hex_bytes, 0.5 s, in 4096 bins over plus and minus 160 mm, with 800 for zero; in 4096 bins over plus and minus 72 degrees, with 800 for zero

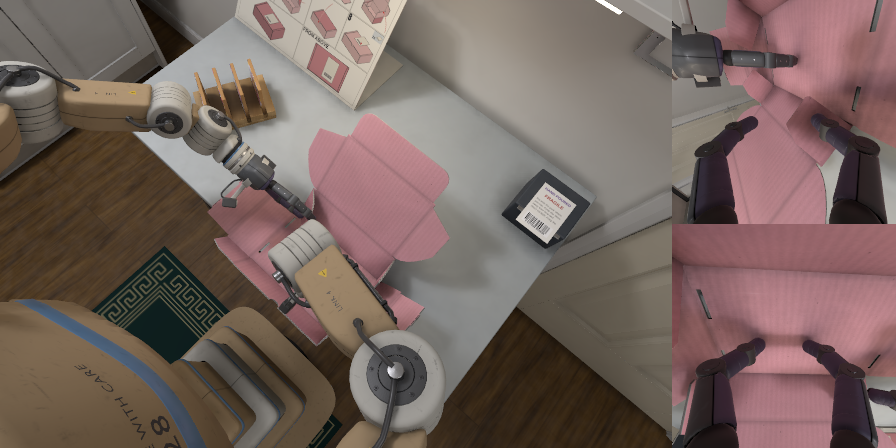R 7 811 180, 13 98 17, -74 -2 68, 43, tips 0 -30 146, 0 30 147. L -36 748 290, 73 49 -48, -31 86 41, 62, tips 0 40 146, 0 -39 146. Base. Camera 1670, 4 94 34, 100 -4 0

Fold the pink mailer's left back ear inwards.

800800800800800800A0380080080080080D7F27988238E380080D7FE842800800800800800800800800800
